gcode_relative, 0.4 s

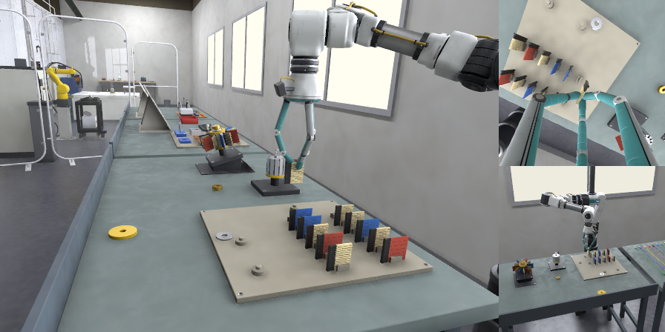R 541 -164 989, 0 0 -100, 10 -99 0, 1, tips 0 -9 198, 4 4 198, -5 4 198. Base. Camera 809 557 1179, -20 -95 -25, -98 20 4

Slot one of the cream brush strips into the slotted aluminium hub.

G91 G1 X-27.5 Y-102.2 Z17.7 A0.0 B0.0 C0.0 S10.0
M100 (index) 1.0 -1.2 0.1
M100 (middle) -1.1 -0.5 0.7
